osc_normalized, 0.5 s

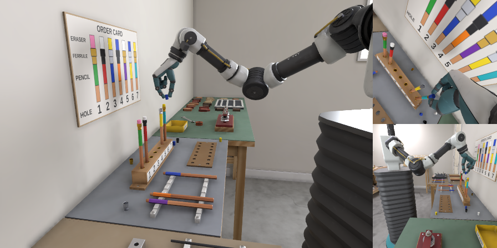R 498 -510 1125, -13 -3 -99, 99 -10 -13, 2, tips 15 35 124, 16 59 125, 6 44 71, -10 41 63, -21 39 57. Base. Camera 612 414 1254, -20 -95 -26, -98 21 -1

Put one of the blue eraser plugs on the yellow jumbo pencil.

[0.148, 0.114, -0.050, 0.068, -0.180, 0.322, 1.00, 0.000, 0.000, 0.000, 0.000, 0.000, 0.000, 0.000, 0.000, 0.000, 0.000, 0.000, 0.000, 0.000, 0.000, 0.000, 0.000, 0.000, 0.000]
